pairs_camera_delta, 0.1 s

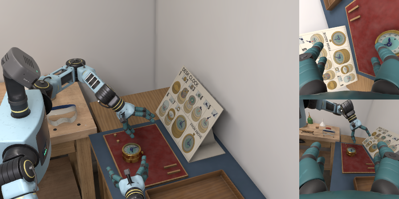R -77 245 1458, -19 -49 85, 96 -29 5, 112, tips 19 -66 131, 19 66 131, -19 66 131, -19 -66 131. L -34 114 1779, 68 62 40, -73 58 36, 105, tips 19 61 131, 19 -61 131, -19 -61 132, -19 60 131. Base. Camera 1277, 0 -83 -56

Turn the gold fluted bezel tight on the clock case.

R: position x=+0 y=+0 z=+0 rotation rx=+0.0 ry=+0.1 rz=-0.1 | L: position x=+6 y=-7 z=-7 rotation rx=-0.2 ry=+3.0 rz=-3.9 grip=+1 thumb thumb_x=+0 thumb_y=+0 thumb_z=+0 index index_x=+0 index_y=+0 index_z=+0 middle middle_x=+0 middle_y=+0 middle_z=+0 ring ring_x=+0 ring_y=+0 ring_z=+0 | base forward=+0 left=+0 turn_left=+0.0
